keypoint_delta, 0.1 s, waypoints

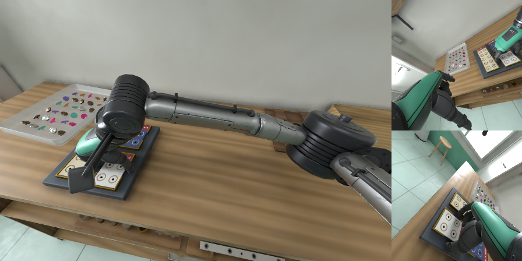R -188 318 208, 3 99 13, -99 1 16, 49, tips 15 3 125, 15 91 125, 6 43 74, -10 40 66, -22 39 60. L -415 154 70, 0 100 0, 10 0 -100, 72, tips 15 12 123, 15 -105 124, 6 -43 75, -10 -40 68, -21 -38 63. Base. Head -6 26. Camera 355, 2 69 73, 100 -3 0

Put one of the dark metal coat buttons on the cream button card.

R500500500505500499496500500t500500500i500500500m500500499r500500499l500501499 L501499499500501506501501497t500498501i500506502m500500500r500500498l500500497 B500500501 E499501
